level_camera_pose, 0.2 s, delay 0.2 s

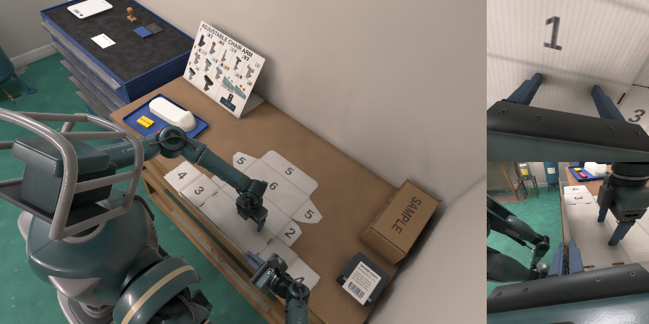R 71 967 333, -61 42 67, 67 -18 72, 6. L 80 1030 495, 0 100 0, 72 0 -69, 90. Base. Camera 1845, 4 80 59, 100 -5 0
R518742333439542567567482572006 L520758374500600500572500431090 B500500500

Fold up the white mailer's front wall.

R518742333439542567567482572000 L519758375500600499572499431090
